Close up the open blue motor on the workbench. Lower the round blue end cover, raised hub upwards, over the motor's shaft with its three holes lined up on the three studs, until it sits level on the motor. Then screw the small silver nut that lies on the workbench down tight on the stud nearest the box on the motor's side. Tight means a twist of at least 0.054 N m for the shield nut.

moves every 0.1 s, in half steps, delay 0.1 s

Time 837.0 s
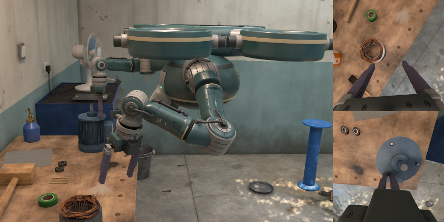C515 R427611631500600500504500600010e478554653 L466609473475595517576508564080e533571461

R498500500500620500500
R498500500500620502500e502502502
R498500500500620502500
R498500500498620502500
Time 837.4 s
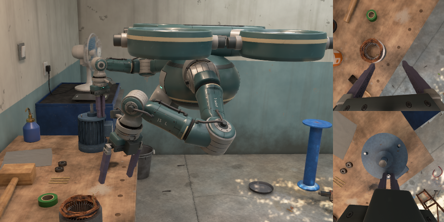C515 R427611631500600500577499564010e478556652 L466609473475595517576508564080e533571461

R498500500498620500500
R498500500500620500500
R498500500500618500500e498500498
R498500502500618500500
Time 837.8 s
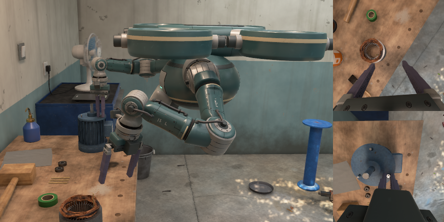C515 R427611631500600500599500485010e478557652 L466609473475595517576508564080e533571461

R498500502500612500500
R500500500502572500500
R500500500502530502500
hold
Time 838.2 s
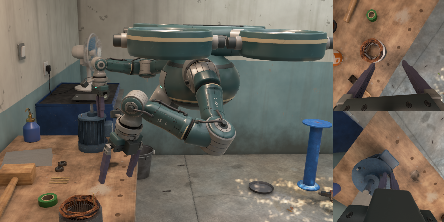C515 R427611631500600500565500424010e478557651 L466609473475595517576508564080e533571461

hold
R500498500500490500510
R500498500500476500505
R500498500500440500500
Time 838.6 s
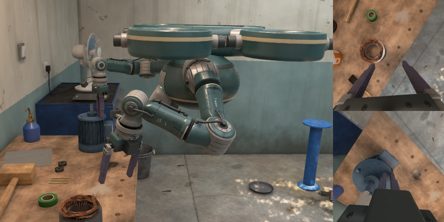C515 R427611631500600500565500424010e478558652 L466609473475595517576508564080e533571461

R500498500500406500500
R500498500500386500500
R500500502500382500500
R500500500500380500500e498490502
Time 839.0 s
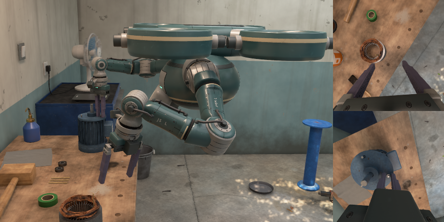C515 R427610631500600500596500471015e478557652 L466609473475595517576508564080e533571461

R500500500500378500500
R500500500500380500500
R500500502500382500500
R500500500500380500500
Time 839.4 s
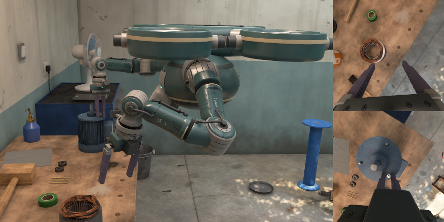C515 R427610631500600500586500551015e478556652 L466609473475595517576508564080e533571461

R500500500500380500500
R500500500500380500500
R500500500500382500500e500492502
R500500500502380500500
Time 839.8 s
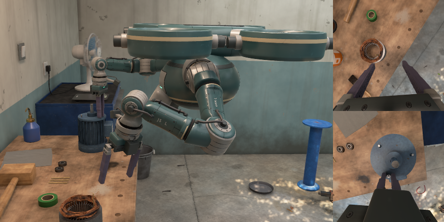C515 R427610631500600499520500598015e478555652 L466609473475595517576508564080e533571461

R500500500500382502500
R500500498500380500500
R500500500500382500500
R500500500500380500500
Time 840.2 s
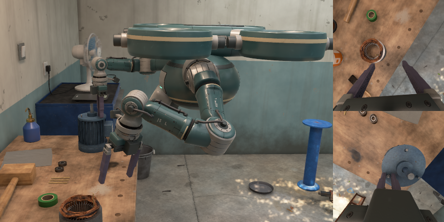C515 R427610631500600500441500581015e478554653 L466609473475595517576508564080e533571461

R500500500500378500500e500490502
R500500500500380500500
R500500500500380502500
R500500500500380502500
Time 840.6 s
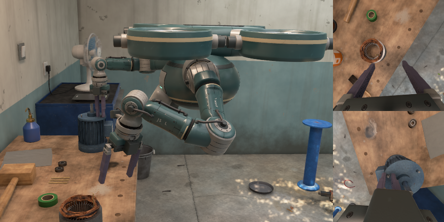C515 R427610631500600500401500510015e478553653 L466609473475595517576508564080e533571461

R500500500500380500500
R500498500500382500500
R500500500500382500500
R500500500500380500500
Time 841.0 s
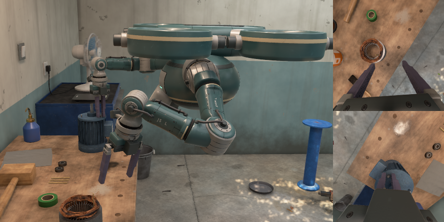C515 R427610631500600500426500433015e478552653 L466609473475595517576508564080e533571461

R498500500500380500500e502494502
R500500500500380500500
R500500502500388500500
R500500500500426500500
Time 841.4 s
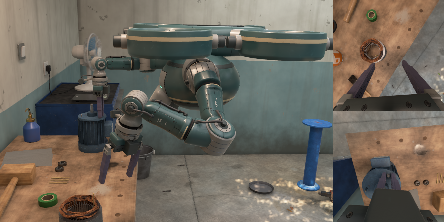C515 R427610632500600500499500400015e478552653 L466609473475595517576508564080e533571461

hold
hold
hold
R500500500500510500485
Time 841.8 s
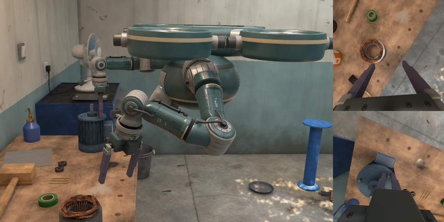C515 R427610632500600500532500405015e478552653 L466609473475595517576508564080e533571461

R500500500500524500500
R500500500500558500500
R500500500500590500500
R500500500500612500500e502498502
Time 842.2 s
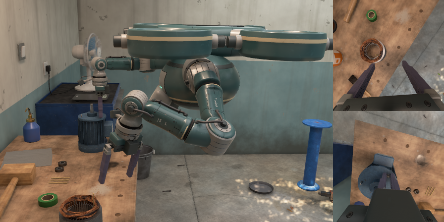C515 R427610631500600500514500401010e478552653 L466609473475595517576508564080e533571461

R500500500500614500500
R500500500500616500500
R500500500500614500500
R500500498500614500500
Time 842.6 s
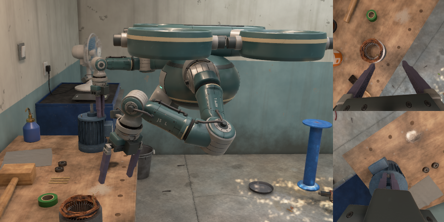C515 R427610632500600500439500421010e478552653 L466609473475595517576508564080e533571461

R500500498500614500500
R500500498500616500500
R500500498500616500500e500498500
R500500498500616500500
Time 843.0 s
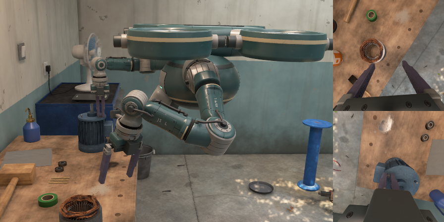C515 R427610632500600500401500489010e478553653 L466609473475595517576508564080e533571461

R498500498498616500500
R498500498498616500500
R498500498500614500500
R498500498500616500500
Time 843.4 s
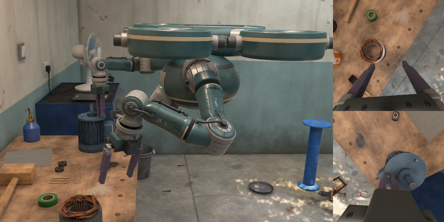C515 R427610632500600500423501564010e478553653 L466609473475595517576508564080e533571461

R498500498500616502500
R498500498500614502500e500498502
R498500498500616500500
R498500500498616500500
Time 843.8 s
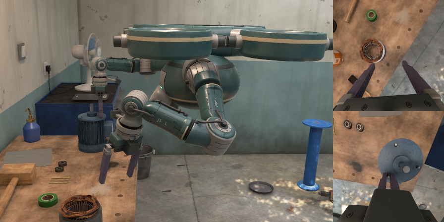C515 R427611632500600500492500600010e478554653 L466609473475595517576508564080e533571461

R498500500500616500500
R498500500500616500500
R498500500500616500500
R498500500500616502500
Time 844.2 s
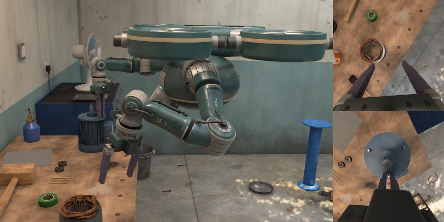C515 R427611631501600500567499574010e478555652 L466609473475595517576508564080e533571461

R498500500500614502500
R498500500500614500500e502502500
R498500500500608500500
R498500500500572500500
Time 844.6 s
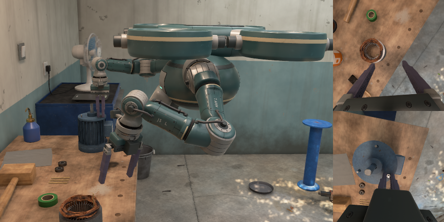C515 R427611631500600500600500503010e478556652 L466609473475595517576508564080e533571461

hold
hold
R500500500500500500500
hold
hold
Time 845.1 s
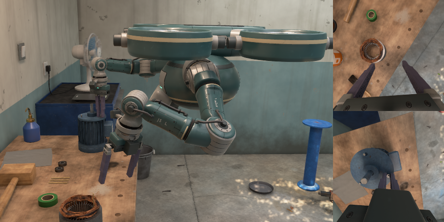C515 R427611631500600500596500472010e478557652 L466609473475595517576508564080e533571461

R498500500500544500500
R498500500500582500500
R500498500500566500500
R500498500500528502500
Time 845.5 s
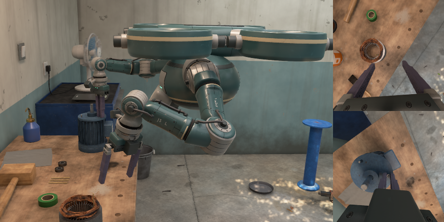C515 R427611631500600500581500441010e478557651 L466609473475595517576508564080e533571461

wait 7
R500496500500500500510
R500496500500500500505
hold
hold
hold
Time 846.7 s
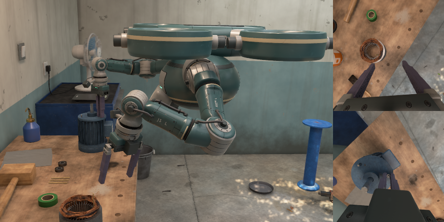C515 R427611631500600500577501437010e478558652 L466609473475595517576508564080e533571461

hold
R500502500500496498500
R500502502500486498500
R500500500500460500500
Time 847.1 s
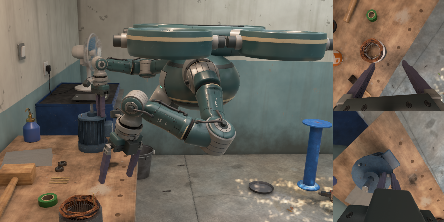C515 R427610631500600500578500437015e478557652 L466609473475595517576508564080e533571461

R500500500500424500500e501490504
R500500500500398500500
R498500502500388500500
R500500500500386500500
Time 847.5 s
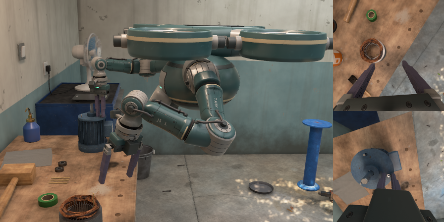C515 R427610631500600500598500479015e478556652 L466609473475595517576508564080e533571461

R500500500500384500500
R500500500500386500500
R500498500500384500500
R500500500500384500500
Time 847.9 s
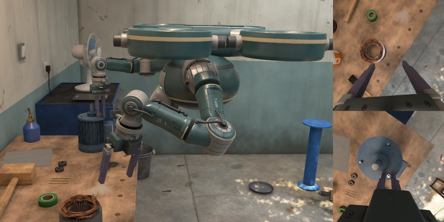C515 R427610631500600500584500555015e478556652 L466609473475595517576508564080e533571461

R500500500500386500500e500492502
R500500500500386500500
R500498500500386500500
R500500500500408500500
